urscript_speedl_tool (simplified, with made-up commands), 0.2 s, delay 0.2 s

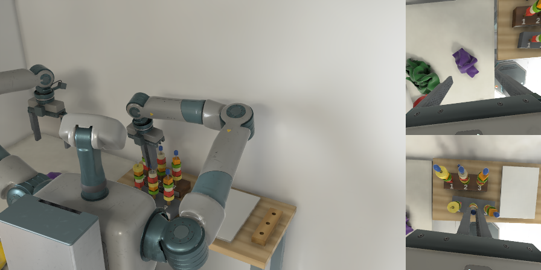R -179 905 1402, 9 98 16, 83 1 -55, 15. L -557 860 1490, 0 100 0, 92 0 -40, 128. Base. Camera 1090, 0 49 87, 100 -1 0

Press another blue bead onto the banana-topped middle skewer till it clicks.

right: speedl(in_tool([0.000, 0.000, 0.002, 0.00, 0.00, 0.00]), a=5)
right: rq_move(255)
left: speedl(in_tool([0.000, 0.000, 0.000, 0.00, 0.00, 0.00]), a=5)
left: rq_move(0)
set_base([0.000, 0.000, 0.00])
